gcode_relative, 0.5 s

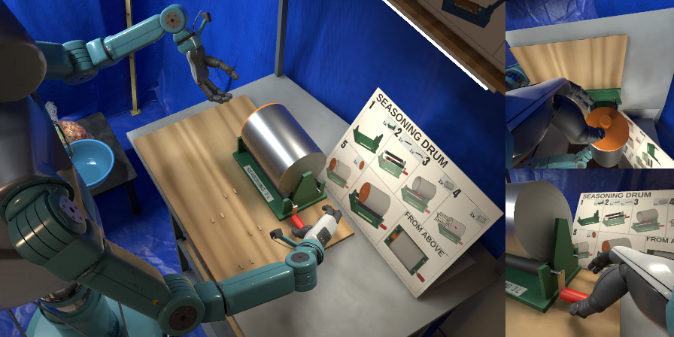R 605 -259 47, 18 67 -72, 97 0 24, 78, tips 15 0 124, 21 94 125, 4 93 125. L 590 125 190, 52 -83 -21, 36 -1 93, 52, tips 13 -13 124, 21 -80 126, 4 -81 125. Base. Camera 101 -798 1234, 31 51 -80, 86 -50 1

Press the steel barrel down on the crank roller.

T1 G91 G1 X2.1 Y0.3 Z0.3 A0.0 B0.0 C0.0 S77.8
T1 M100 (thumb) 0.0 0.5 0.9
T2 G91 G1 X0.0 Y0.0 Z0.0 A0.0 B0.0 C0.0 S51.8
